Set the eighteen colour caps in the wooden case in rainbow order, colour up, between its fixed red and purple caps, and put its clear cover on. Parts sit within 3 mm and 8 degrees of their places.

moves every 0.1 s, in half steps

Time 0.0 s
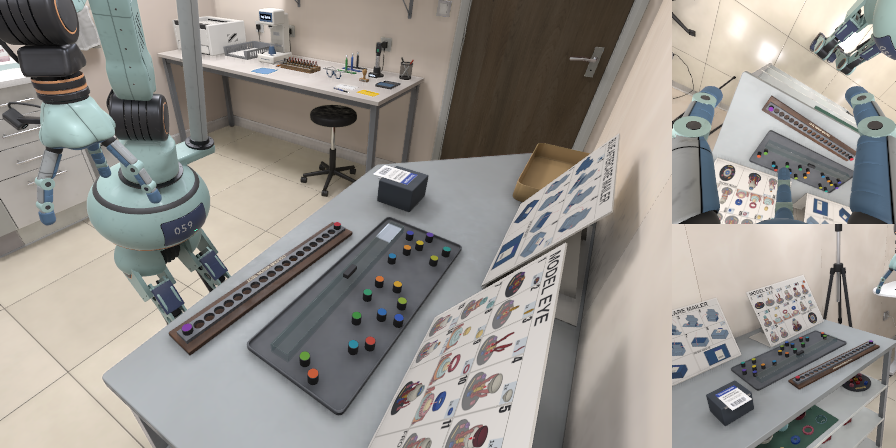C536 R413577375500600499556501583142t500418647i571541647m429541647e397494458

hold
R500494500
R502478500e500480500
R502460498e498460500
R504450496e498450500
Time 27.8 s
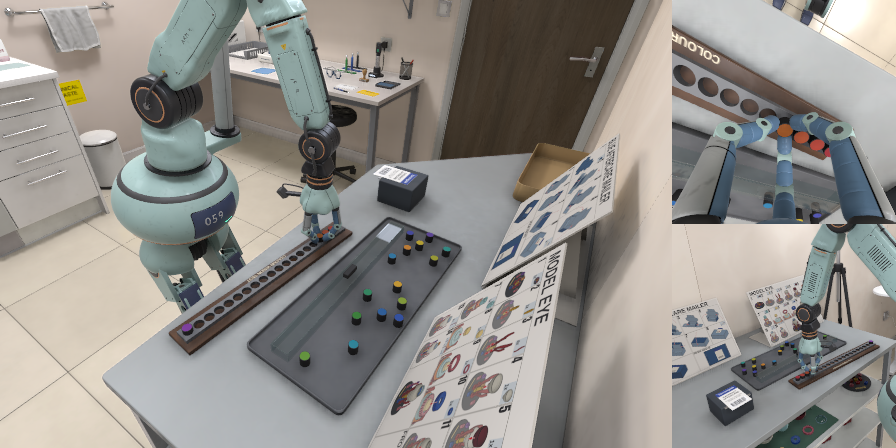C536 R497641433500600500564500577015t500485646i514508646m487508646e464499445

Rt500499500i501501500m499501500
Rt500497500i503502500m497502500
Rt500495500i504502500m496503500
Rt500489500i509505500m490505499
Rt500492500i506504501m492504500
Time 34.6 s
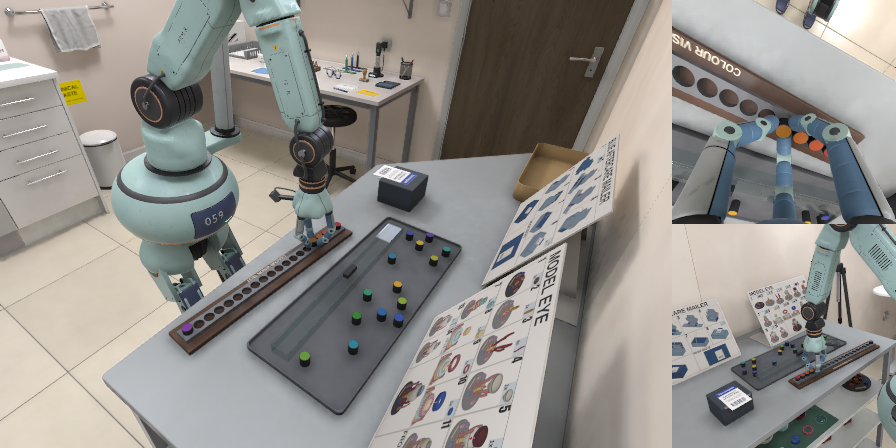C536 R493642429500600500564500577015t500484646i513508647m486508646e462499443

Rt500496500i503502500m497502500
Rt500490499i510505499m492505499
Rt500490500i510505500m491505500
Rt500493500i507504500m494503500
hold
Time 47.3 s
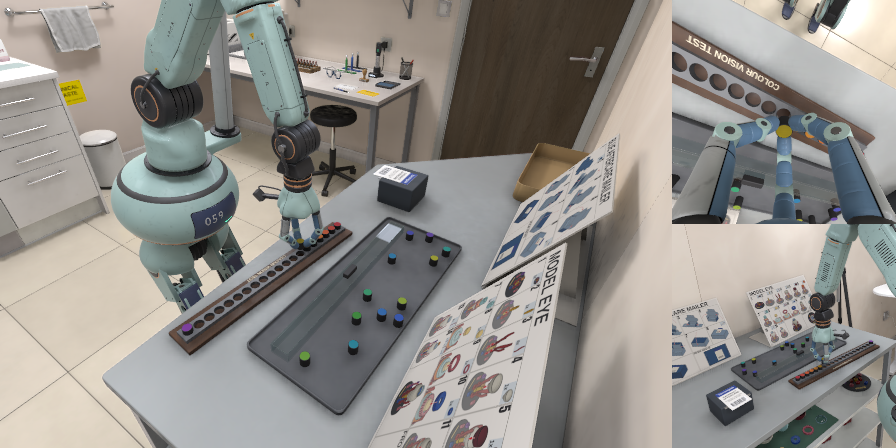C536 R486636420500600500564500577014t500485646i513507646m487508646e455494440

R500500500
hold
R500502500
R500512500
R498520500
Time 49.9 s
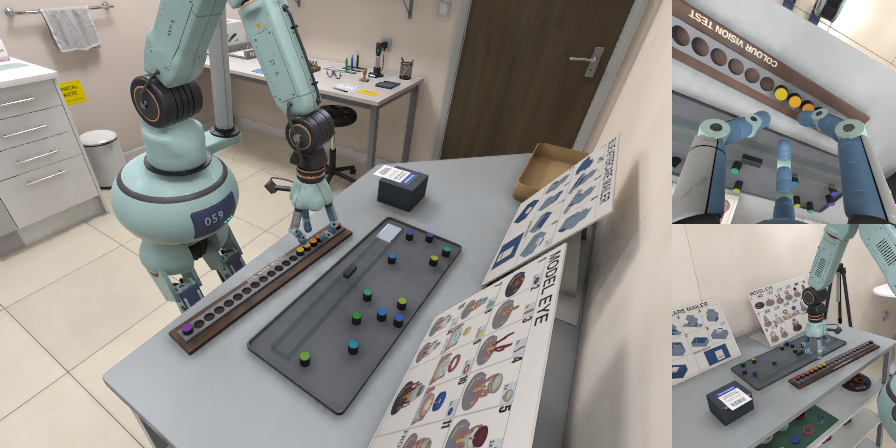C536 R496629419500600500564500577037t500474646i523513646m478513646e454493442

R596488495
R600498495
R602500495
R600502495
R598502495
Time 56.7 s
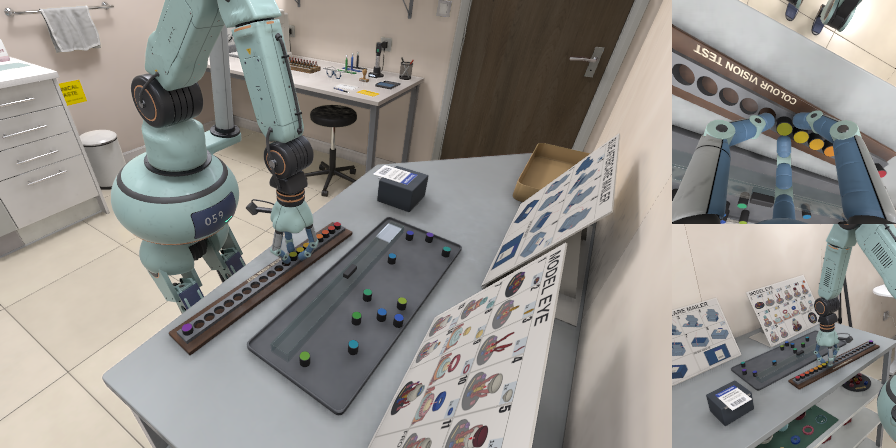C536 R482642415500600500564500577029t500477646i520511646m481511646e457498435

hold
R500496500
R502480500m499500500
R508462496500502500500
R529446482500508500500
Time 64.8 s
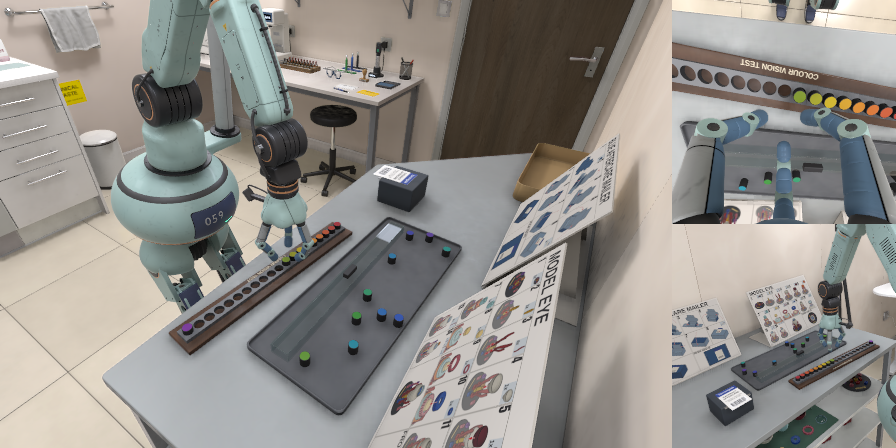C536 R481629402500600500588500548043t500471646i526515647m475514646e448493434

R508498470498538500500
R508500470498536500500
R508500470500536500500
R508500468500536500500
R506500470500536500500
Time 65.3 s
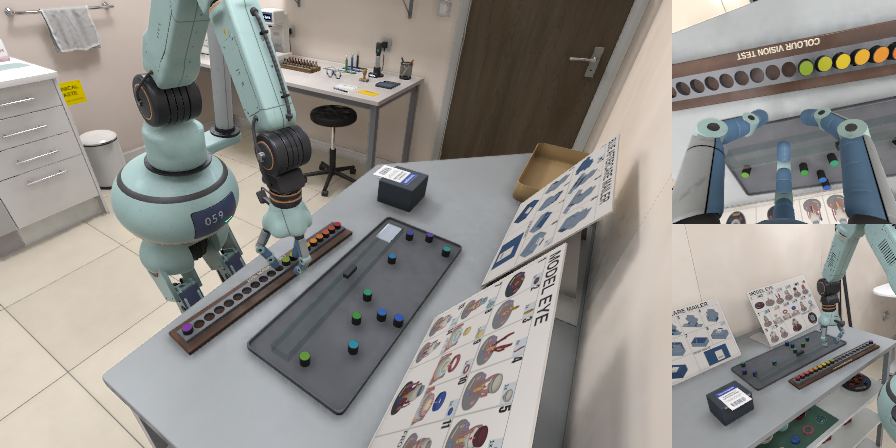C536 R483629393500600500599500515043t500471646i526515647m475514646e449495431

R508500472500536500500
R508500470500538500500
R508502470500538500500
R508500470498536500500
R508500470498536500500
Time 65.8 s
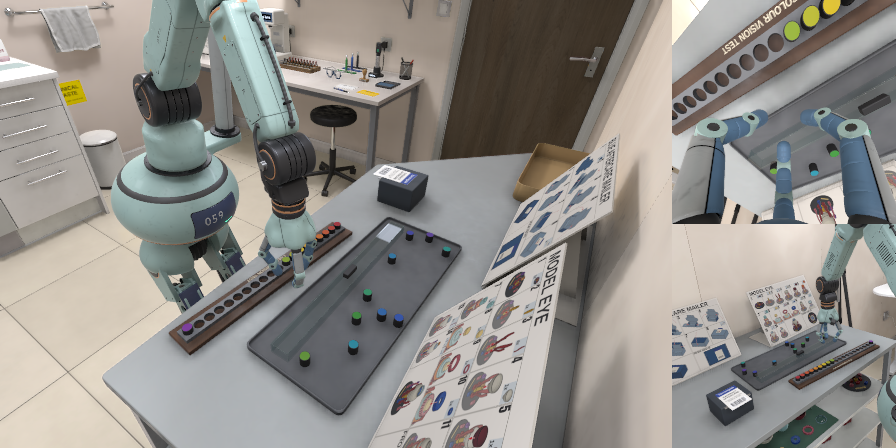C536 R485629386500600500599500483043t500471646i526515647m475514646e450498427

R508500470500536500500
R508500470500536500500
R508500468500536500500
R508500470500536500500
R506500470500538500500
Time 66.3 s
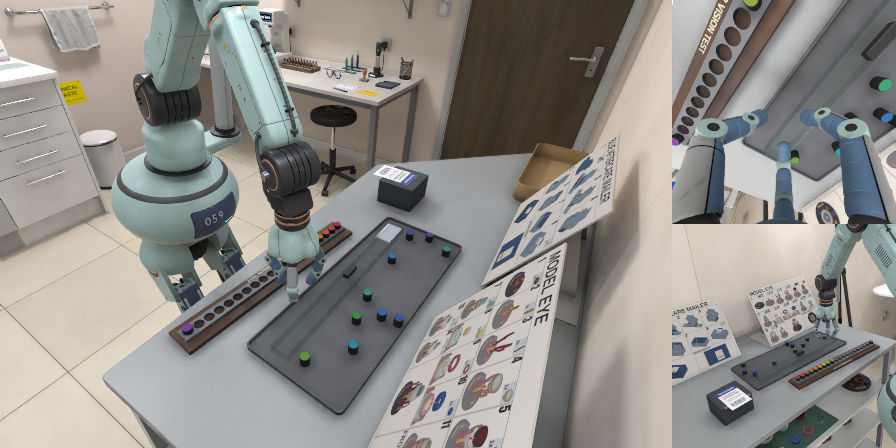C536 R487629376500600500585500447043t500471646i526515647m475514646e451501422

R506500470498536500500
R508500470498536500500
R508500470500536500500
R508500470500536500500
R508502470500538500500
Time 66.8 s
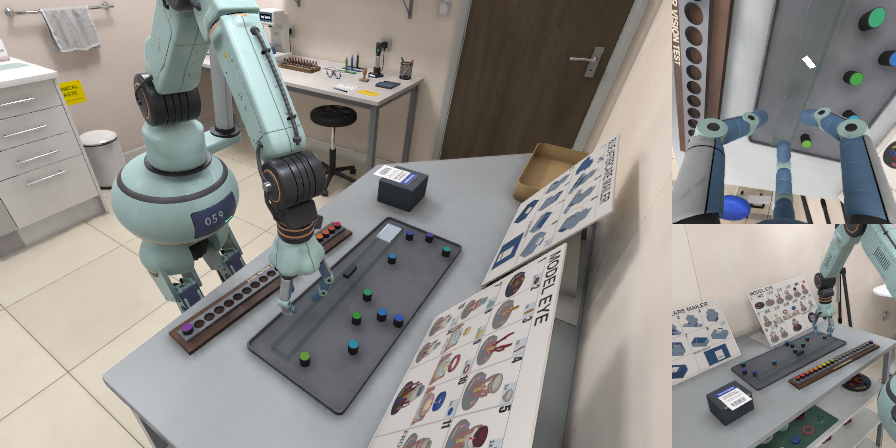C536 R489629368500600500562500421043t500471646i526515647m475514646e452505418

R508500470500538500500
R508500470500536500500
R508500470500536500500
R508500470498536500500
R508500470498536500500
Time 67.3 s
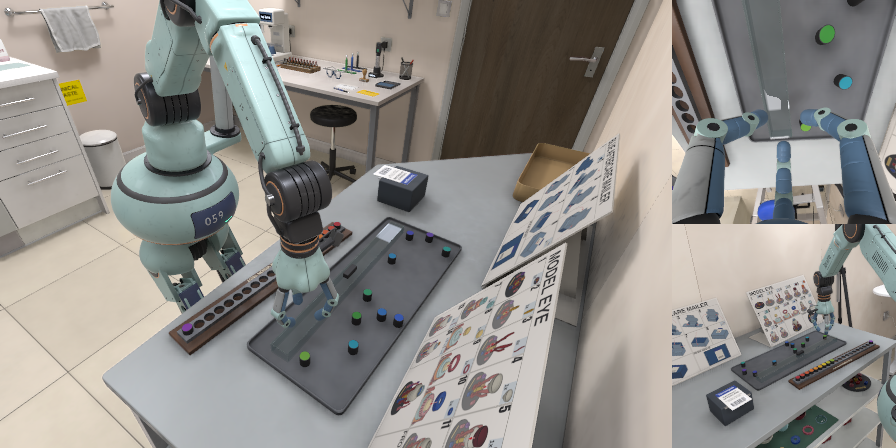C536 R491629359500600500531500405043t500471646i526515647m475514646e453510414

R508500470500536500500
R508502470500538500500
R508504468500538500500
R508504470500536500500
R508510470498534500500
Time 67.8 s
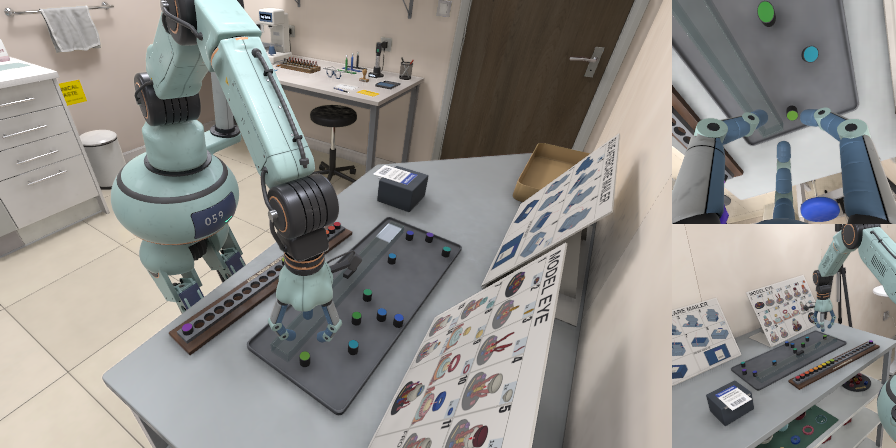C536 R494629351500600500496500400043t500471646i526515647m475514646e454516409

R506518472498536500500
R506528472500534500500
R505536478500524500500
R503540488500514500500
R502524496
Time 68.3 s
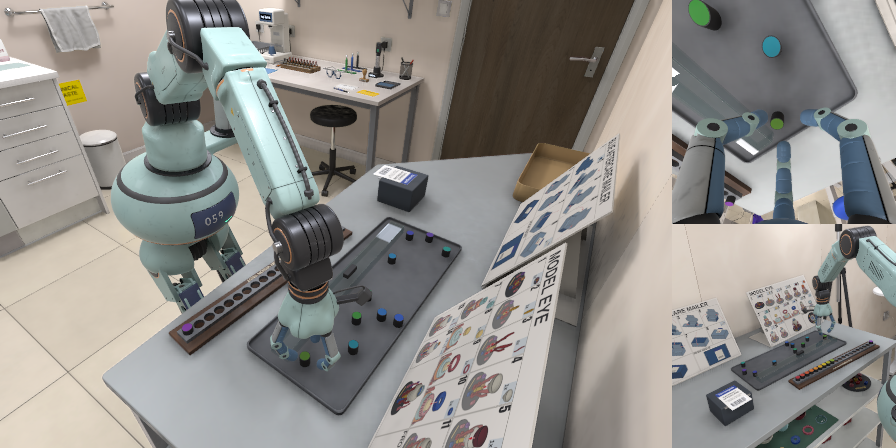C536 R495638345500600501473501404043t500471646i526515647m475514646e456524404

R500508500498502500500
hold
R500500500
R500502500
R498512500
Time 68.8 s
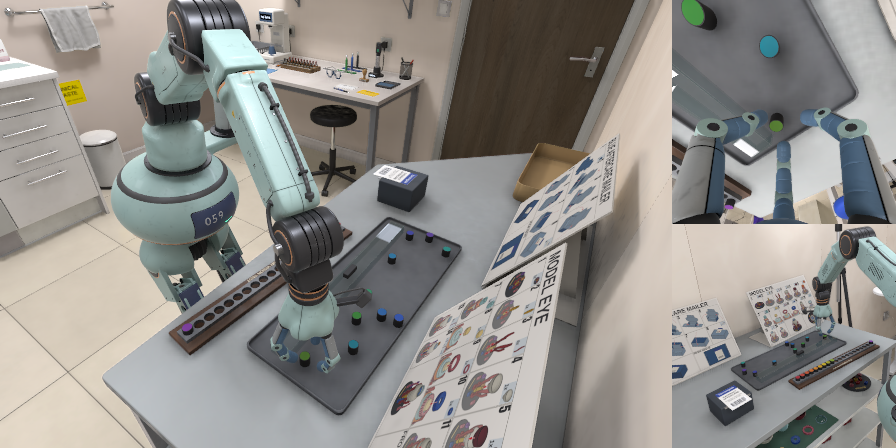C536 R495638345500600500472500404043t500471646i526515647m475514646e456525404

R498522500
R498524498
R498522498
R498512500
hold
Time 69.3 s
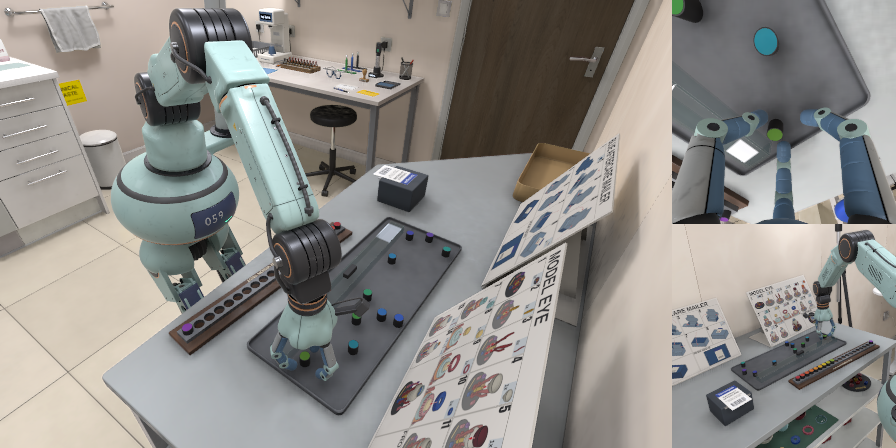C536 R495643345500600500472500404043t500471646i526515647m475514646e457528403

hold
Rt500505502m504498501
hold
Rt500506501
Rt500509499m504498501
Rm505498500
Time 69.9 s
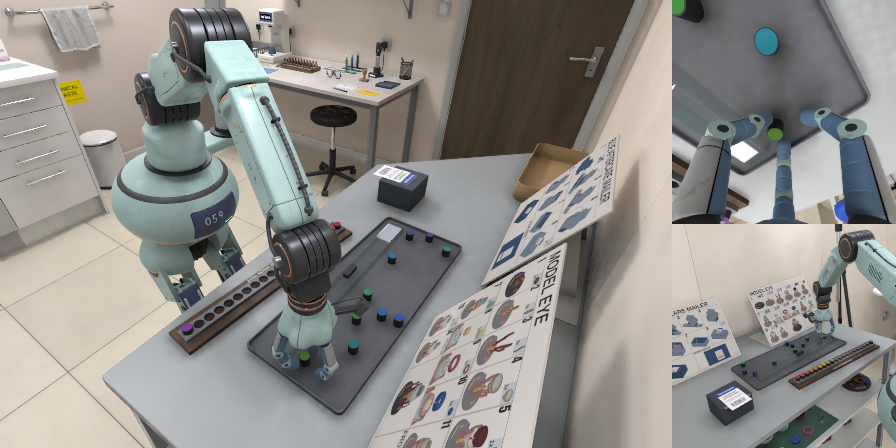C536 R495643345500600500472500404036t500476648i526515647m478512647e457528403

Rm505497500
Rm505497499
Rm504497499
Rt500502499m506496498
Rt500502498m507495497
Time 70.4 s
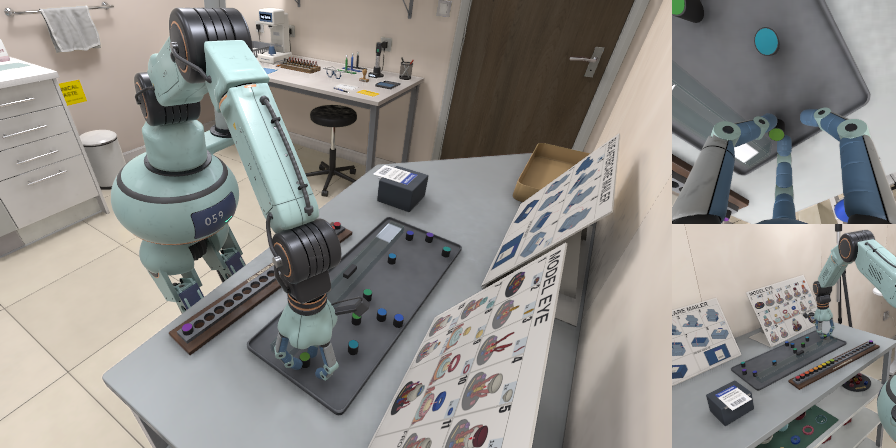C536 R495643345500600500472500404029t500482647i526515647m484510647e457528403

Rt500503497m507494496
Rt500504497
R500498500t500506497m504493497
R500484500t500508498m502493498
R498466502500502500500
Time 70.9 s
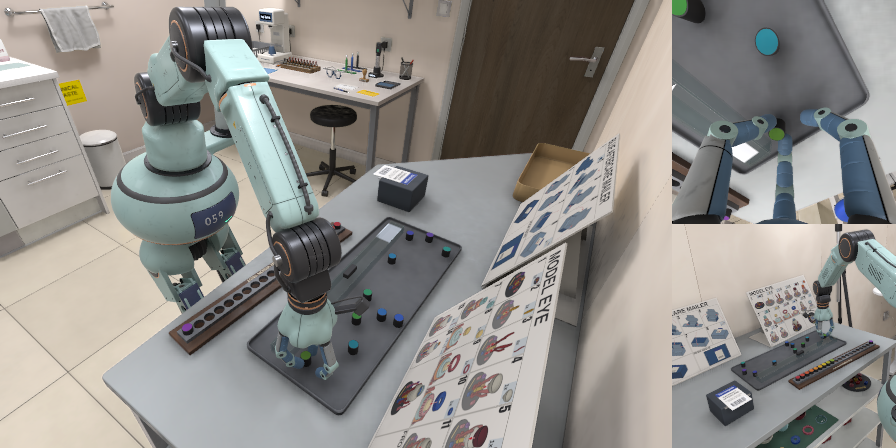C536 R495642345500600500472500404027t500482646i526515647m486509646e457527403

R495444514500508500500
R490434531500518500500
R482448547500526500500
R479472557502532500500
R479490561502534500500
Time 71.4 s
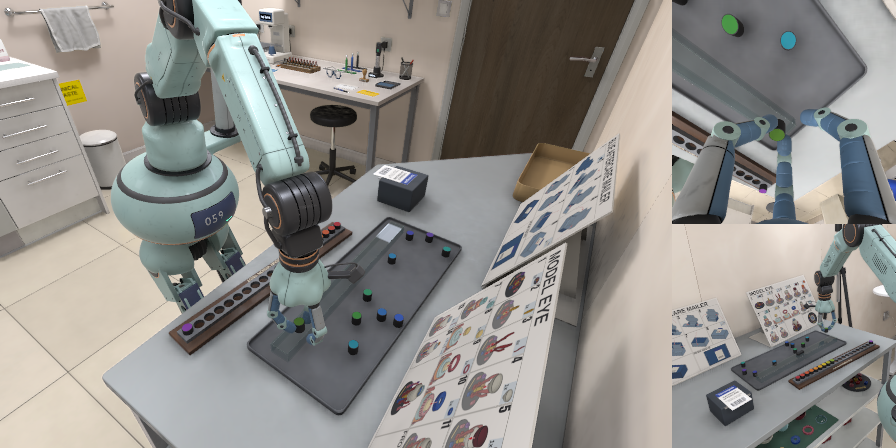C536 R491629355500600500455500411027t500483646i526515647m484510647e453513411

R479498561500534502500
R479500561500534502500
R479500559500534500500
R477498559502534500500
R477498561502534500500
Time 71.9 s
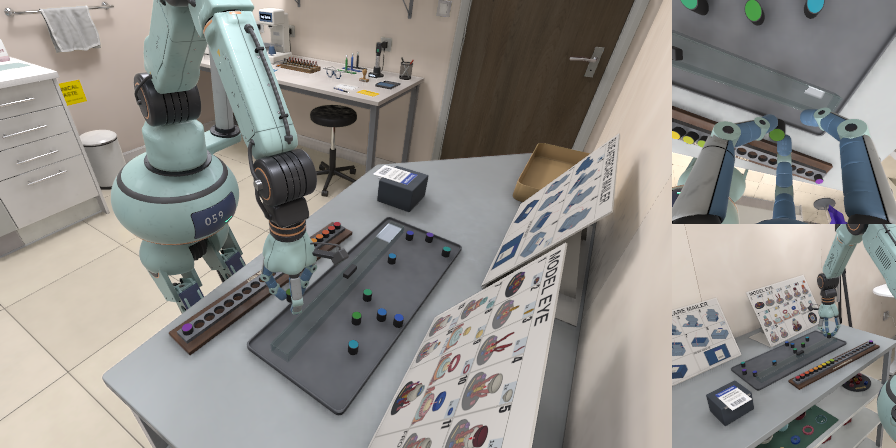C536 R486629370500600499431500428027t500483646i526515647m484510647e450503420

R479500559500534502500
R479500561500534502500
R477500561500534500500
R477500559500534500500
R479500559502534500500
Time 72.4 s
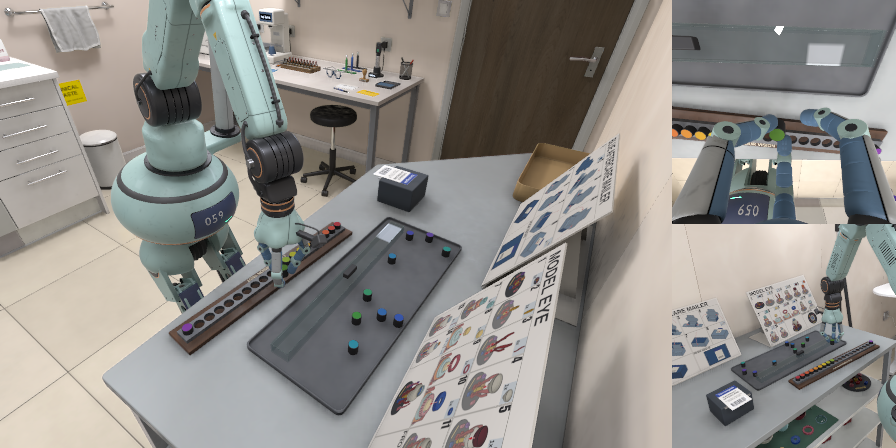C536 R479629388500600499410500457027t500483646i526515647m484510647e447496428

R479502561502534500500
R477510559500532502500
R479518555500530502500
R486528541502522500500
R493532520502512500500
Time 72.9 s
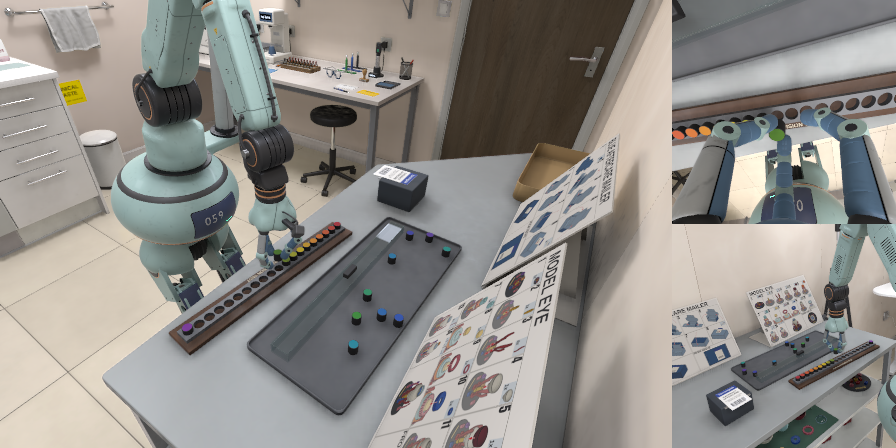C536 R474633403500600500401500484027t500483646i526515647m484510647e447493433

R498524508
hold
R500500500
hold
R500502498
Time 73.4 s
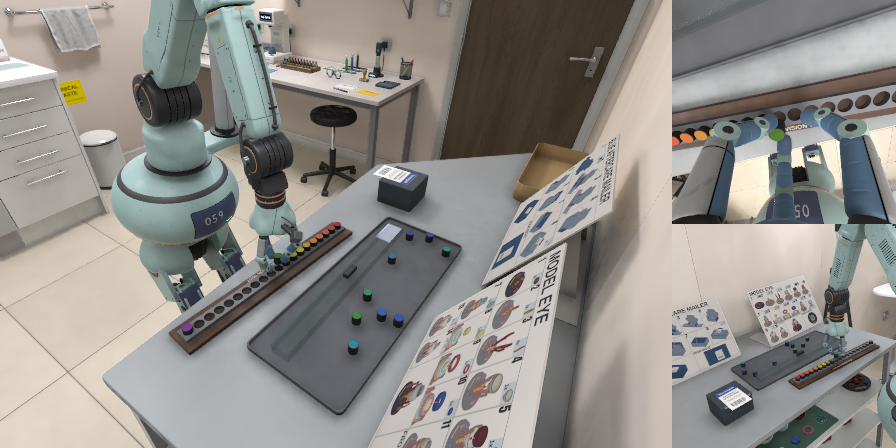C536 R474636404500600500401500486027t500483646i526515647m484510647e448494431

R500510498
R500520498
R500522498
R502518498
R500514500
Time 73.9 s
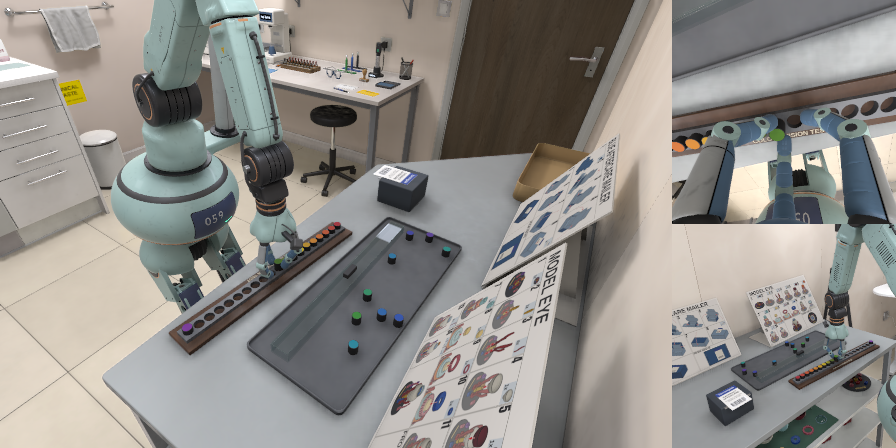C536 R474640404500600501401500486027t500483646i526515647m484510647e451497429

R500510500
R500506500
hold
hold
Rt500499500m501499499
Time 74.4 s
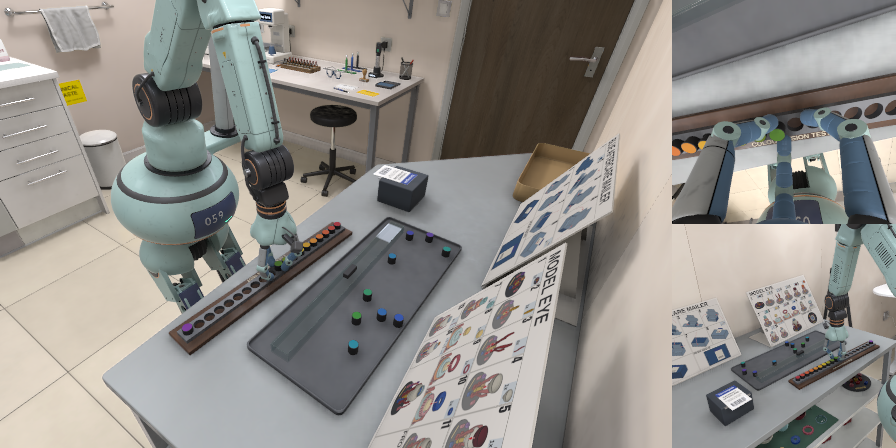C536 R474641404500600500401500486028t500483646i526515647m484510647e452498428

Rt500499500m501500500
Ri501501500m499500500
Rt500498500i503502500m497501500
Rt500496500i505503500m495502500
Ri502501500
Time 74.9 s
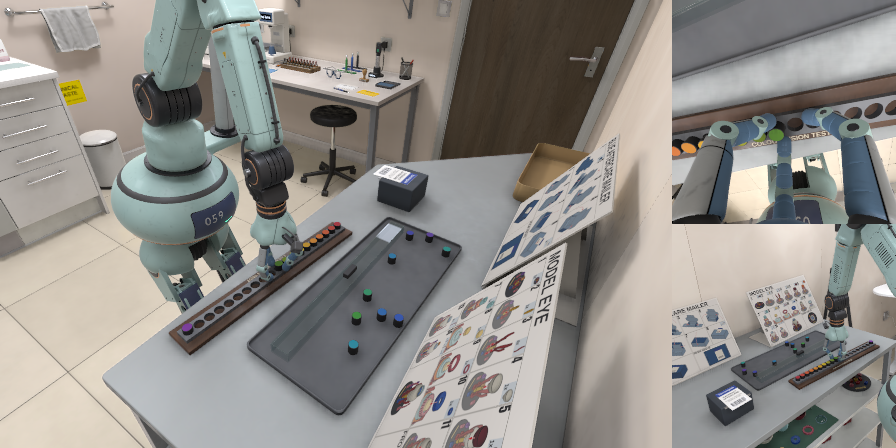C536 R474641404500600500401500486033t500480647i528516647m481511647e452498428

Rt500494500i498498500m495503500
Ri494496500
Rm498501499
Ri496498500
hold
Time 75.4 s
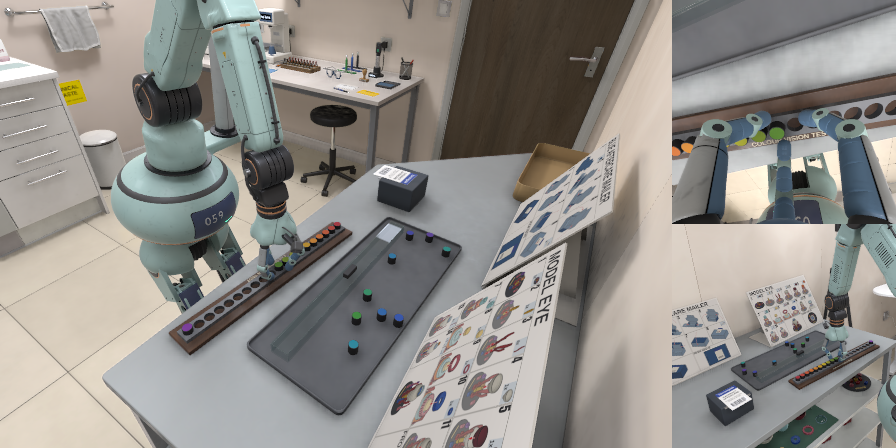C536 R474641404500600500401500486038t500474647i524514647m477514647e452498428

hold
R500496500
R500480500
R502464498498494500500
R508454494500482500500
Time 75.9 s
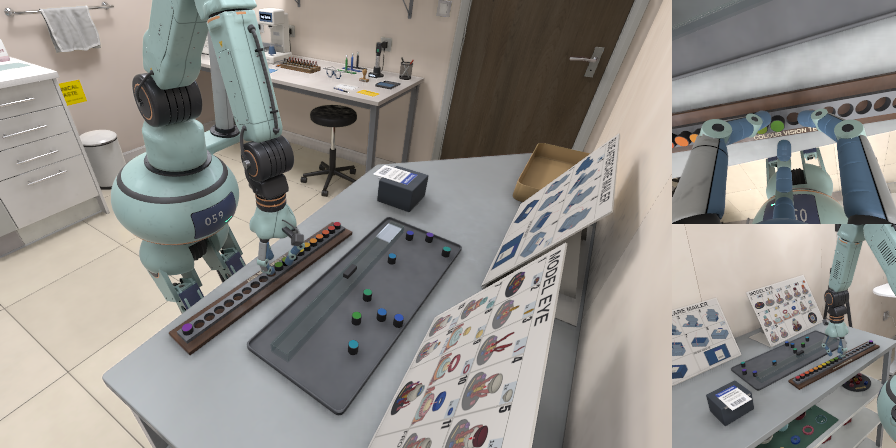C536 R474636403500600500402500482037t500474647i523513647m477514646e449496430

R512452491500472500500
R513464489500466500500
R515480489500462500500
R515490489500462500500
R515496489500462500500
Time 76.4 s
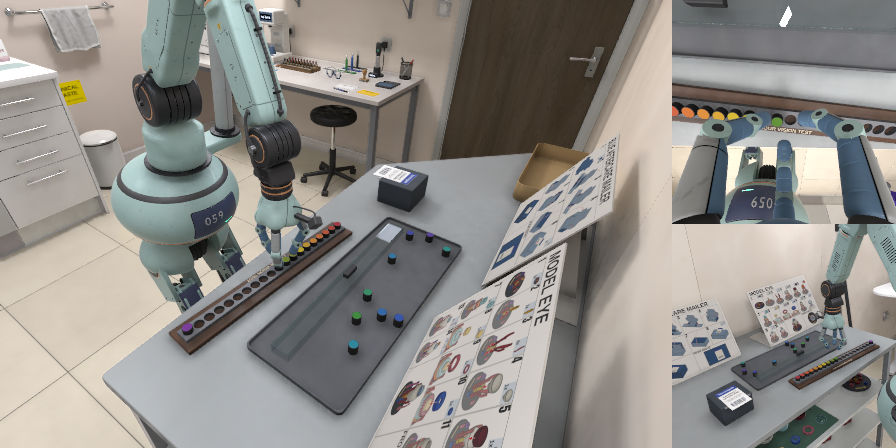C536 R478629400500600500413500451037t500474647i523513647m477514646e446492434

R515498489502464500500
R513500489502464500500
R513500487500462500500
R515500489500464498500
R515500489500464498500
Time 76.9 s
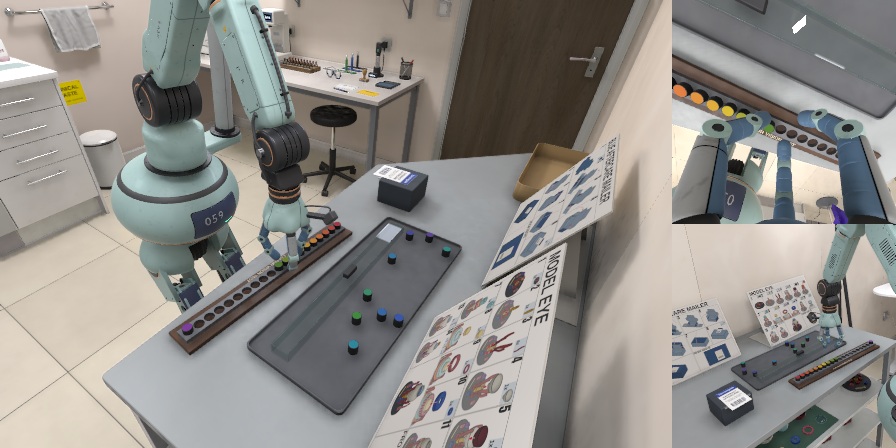C536 R482629397500600500435500424037t500474647i523513647m477514646e448494432

R513500489500464500500
R513502489500464500500
R515502489500462500500
R513500489500462500500
R513498489500464500500
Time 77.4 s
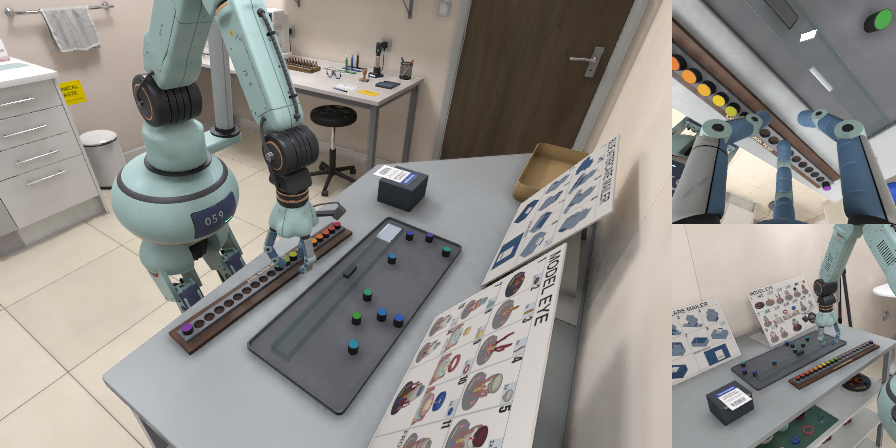C536 R486629394500600500466500406037t500474647i523513647m477514646e450496431

R513500489500464500500
R515500489500464498500
R515500489500464498500
R513500489500464500500
R515500489500462500500
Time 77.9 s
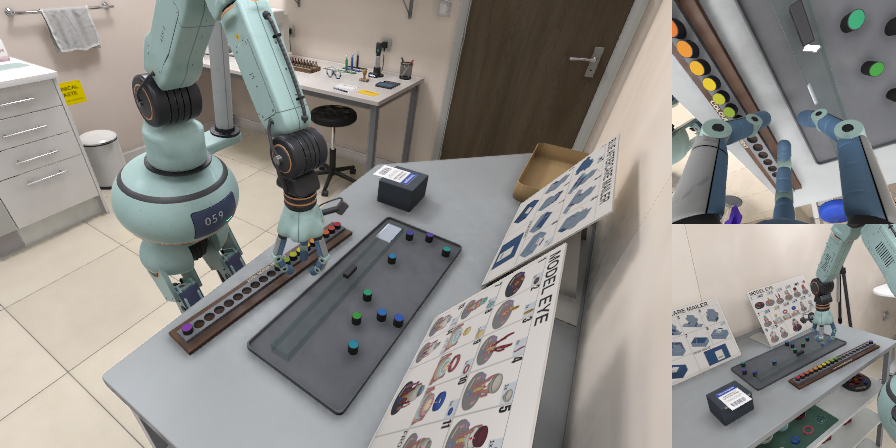C536 R490629391500600500501500400037t500474647i523513647m477514646e452498430

R515500489500462500500
R515500489500464500500
R513502489500464500500
R513500489500464500500
R515500489500462500500
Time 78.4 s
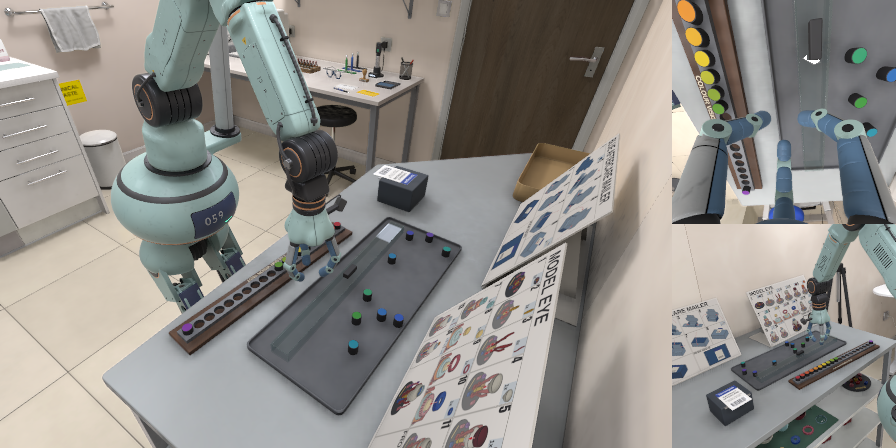C536 R494629388500600500536500407037t500474647i523513647m477514646e454500428

R515500489500462498500
R513500489500464498500
R513500489500464500500
R515500489500464500500
R515500489500464500500
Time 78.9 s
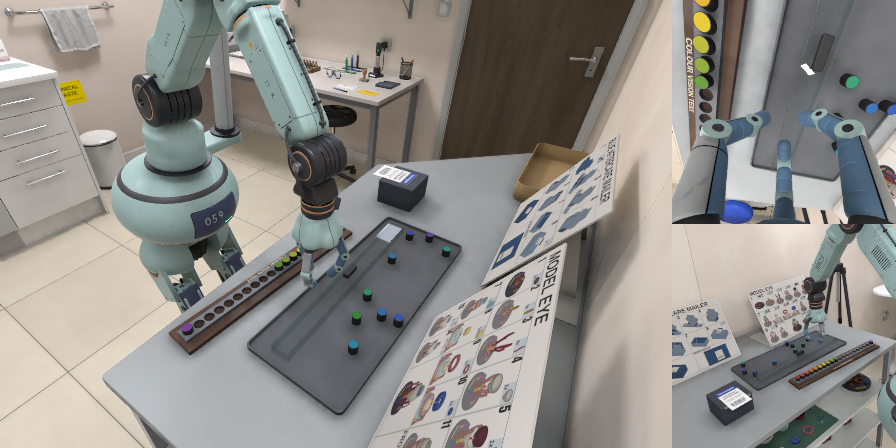C536 R498629385500600500566500425037t500474647i523513647m477514646e456502427

R515500489500464500500
R513500489500462500500
R513500489500462500500
R513500489500464500500
R515500489500464500500
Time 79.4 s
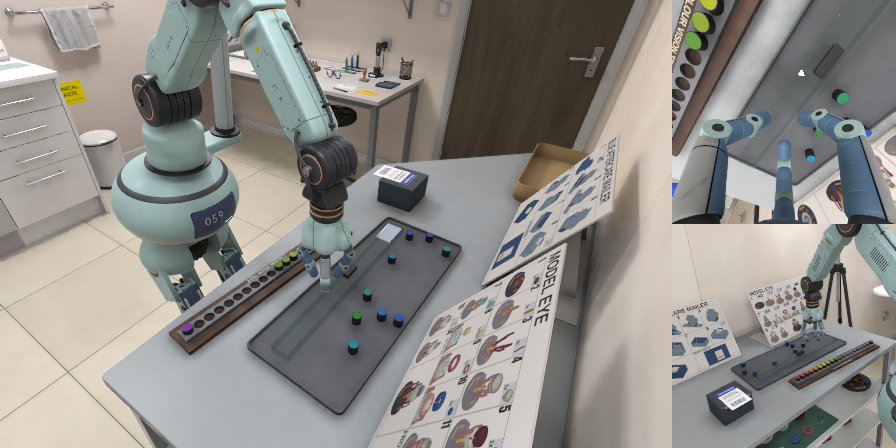C536 R502629382500600500588500452037t500474647i523513647m477514646e457504425

R515500489500464500500
R515500489500464500500
R513500489500462498500
R513500489500462498500
R513500489500464500500
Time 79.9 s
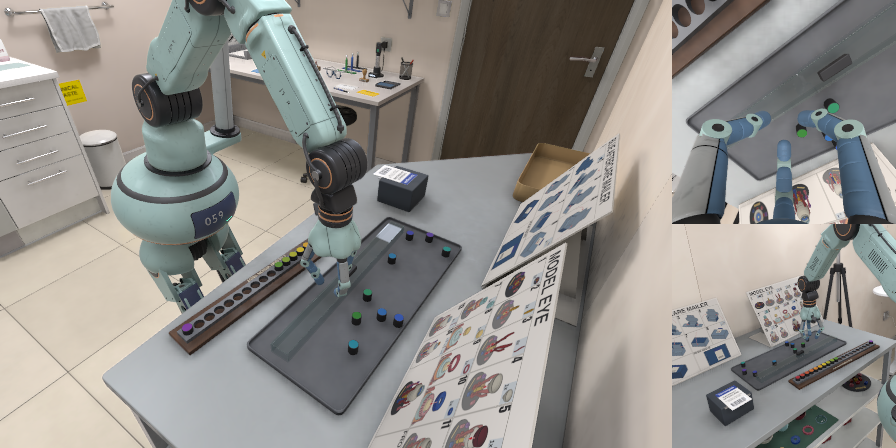C536 R506629379500600500599500486037t500474647i523513647m477514646e459507424

R515502489500464500500
R515502489500464500500
R515500489500464500500
R513500489500464500500
R513500489500462500500
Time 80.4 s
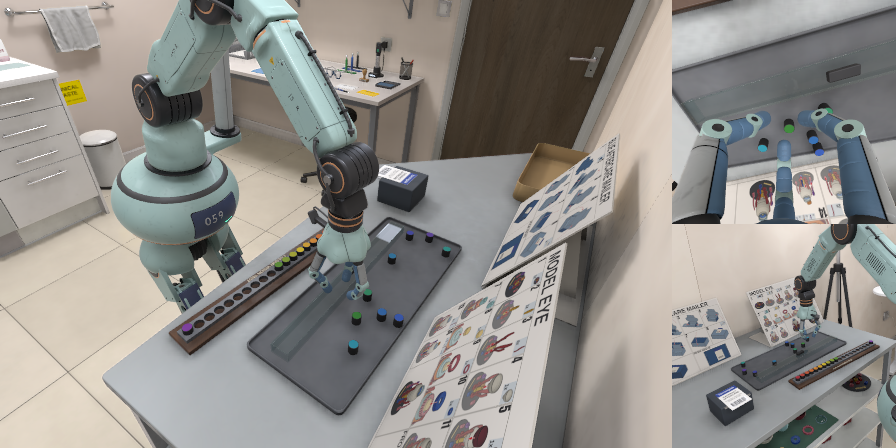C536 R509629377500600500599500517037t500474647i523513647m477514646e461510422

R515500487500462500500
R515500489500464500500
R513500489500464500500
R513502489500464498500
R513506489500462498500
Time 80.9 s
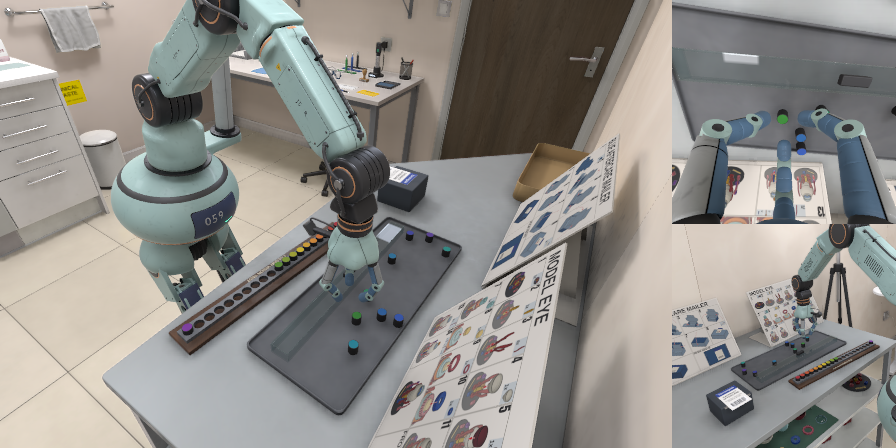C536 R514629373500600500584500554037t500474647i523513647m477514646e463513421

R513510489500462500500
R515520489500464500500
R514528491500468500500
R510538493500476500500
R506540496500484500500
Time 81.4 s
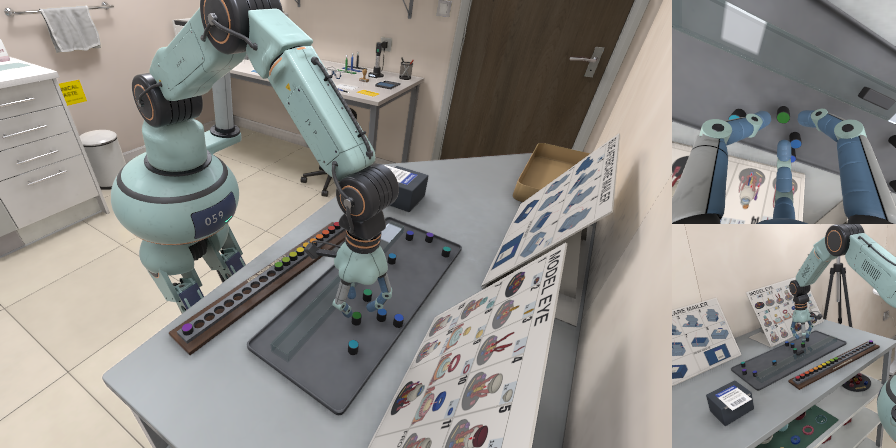C536 R517636371500600500565500576037t500474647i523513647m477514646e467520418

R502526498
hold
R500500500
hold
R500504500t500505500i495497500m504497500
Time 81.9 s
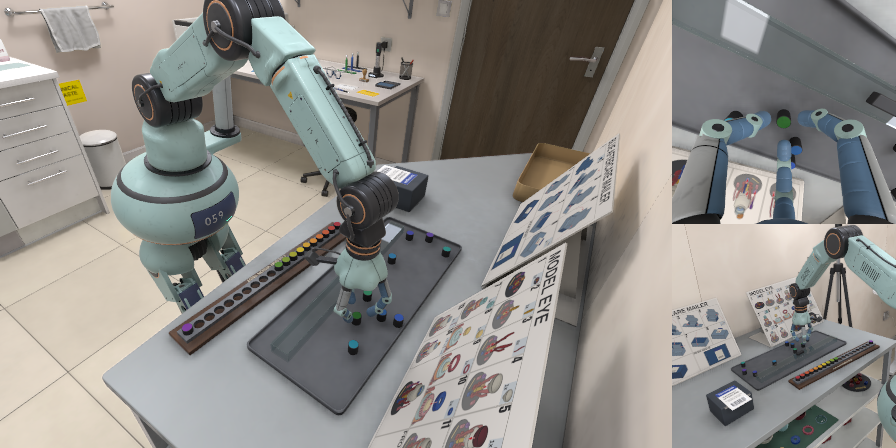C536 R517639371500600500564500577037t500474647i523513647m477514646e468522417

R502518500
R502532500t500505500
R502524500t500505500i495497500m504498500
R500510500t500505500i495497500m504498500
R500502500t500505500i495497500m504498500
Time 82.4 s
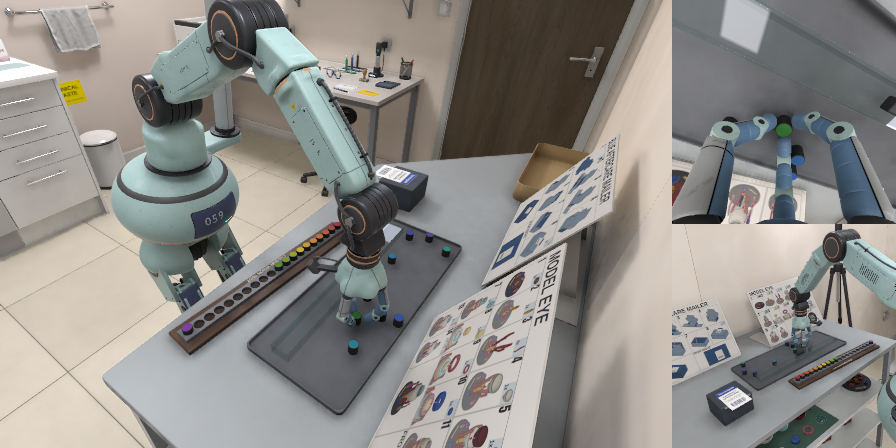C536 R518644371500600500564500577021t500483647i516509647m483510647e469525416

Rt500505500i495497500m504498500
Rt500505500i495497500m504498500
R500496500t500500499i499499499m504497500
R500482500t500504498i495497497m504498498
R496462502t500509495i489493493m510494494
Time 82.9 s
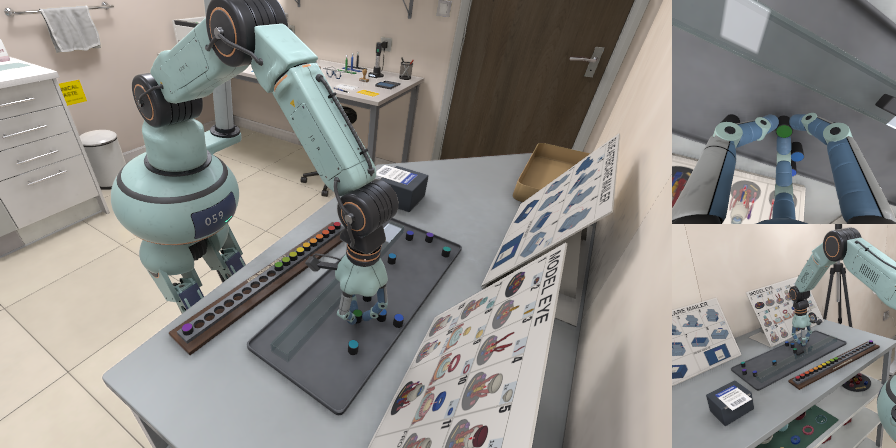C536 R518641371500600500564500577016t500484647i514508647m486508647e469524416

R479440513t500511495i486492492m511494493
R457428528i487492493
R434448544
R417478555t500511495i486491492m512493494
R409494559t500512494i484491491m513492492
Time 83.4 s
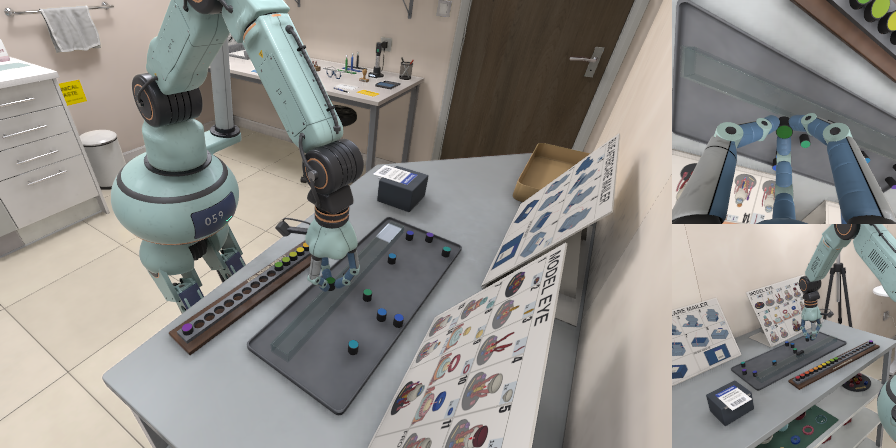C536 R501629381500600499564500577014t500486646i513508647m486508646e459506424

R409498559t500513494i483490490m515492492
R409500561
R409500561
R411508559i483489490
R417518555t500511495i486490492m513493493
